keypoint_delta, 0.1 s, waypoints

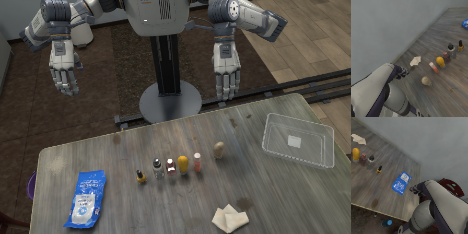R -372 581 613, 1 100 0, 4 0 -100, 96, tips 15 -12 123, 21 106 124, 4 106 125, -13 107 122, -28 104 102. L 108 589 573, 0 100 0, -4 0 100, 96, tips 15 12 123, 21 -106 124, 4 -106 125, -13 -107 122, -28 -104 102. Base. Camera 888, -5 80 60, 100 6 0

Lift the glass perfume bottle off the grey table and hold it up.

R506498501498501500498501500t500500500 L506501501498499500498499500 B502487483
